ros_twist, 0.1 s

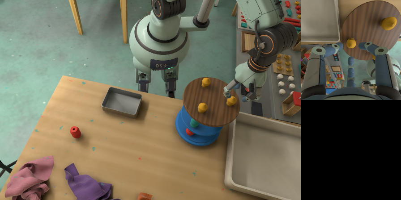R 446 171 325, 0 1 -100, -78 -62 0, 45, tips 0 -31 147, 26 15 147, -26 15 146. Base. Camera 828 -226 962, -51 12 -85, 13 99 6

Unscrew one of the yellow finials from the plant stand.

twist: {linear: {x: 0.003, y: 0.006, z: -0.010}, angular: {x: 0.00, y: 0.00, z: 0.00}}
gripper: {position: 0.045}
thumb: {thumb_x: 0.000, thumb_y: 0.000, thumb_z: 0.000}
index: {index_x: 0.000, index_y: 0.000, index_z: 0.000}
middle: {middle_x: 0.000, middle_y: 0.000, middle_z: 0.000}
cmd_vel: {linear: {x: 0.000, y: 0.000}, angular: {z: 0.00}}
